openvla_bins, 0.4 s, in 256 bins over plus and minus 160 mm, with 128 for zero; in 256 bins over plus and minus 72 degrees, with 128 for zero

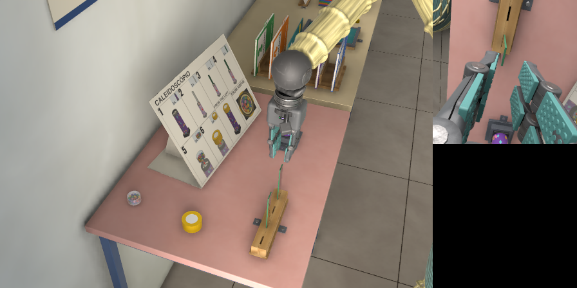R 165 11 1146, 1 74 67, -90 -28 33, 26. Camera 964, -1 -75 -66

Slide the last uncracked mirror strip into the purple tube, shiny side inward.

125 147 128 128 124 124 59
